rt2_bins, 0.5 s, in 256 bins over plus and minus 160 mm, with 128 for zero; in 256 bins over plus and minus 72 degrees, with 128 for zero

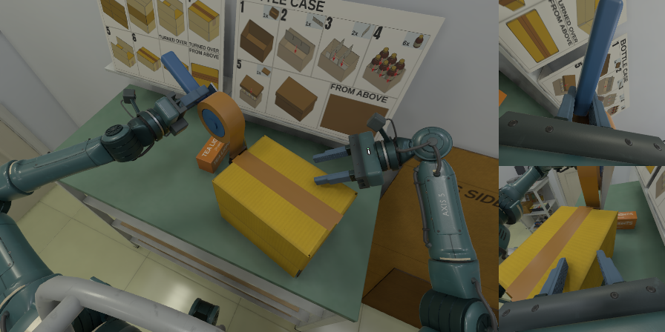R 522 -72 207, -27 83 -49, 95 31 -1, 50. L 561 243 290, 95 -32 -1, -18 -54 82, 22. Base. Camera 167 -62 679, 52 24 -82, 41 -91 -1

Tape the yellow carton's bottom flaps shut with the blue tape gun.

0 128 128 128 128 128 128 138 118 102 144 154 119 127 235 128 128 128
